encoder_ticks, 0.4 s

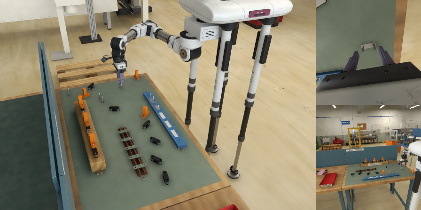R joints 73 97 -83 119 -80 93 46, 648 -90 917, 0 0 -100, 2 -100 0, 58. Torso joints 587. Base. Camera 990 1348 1738, -31 -76 -57, -93 37 1
2876,3152,1107,3405,1137,3104,2574,58,587,0,0,2048

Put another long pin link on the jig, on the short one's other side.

2876,3127,1061,3414,1092,3075,2576,58,587,0,0,2048
